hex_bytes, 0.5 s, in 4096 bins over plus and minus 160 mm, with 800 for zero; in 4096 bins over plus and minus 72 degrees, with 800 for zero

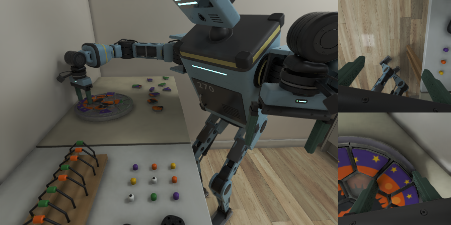R -430 400 865, 0 100 1, -84 0 55, 68. L 234 238 311, 0 100 0, -98 0 20, 110. Base. Camera 439, 1 48 88, 100 -1 0

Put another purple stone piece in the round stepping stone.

6EC7C16AF801800864767800800800800800800000800800800
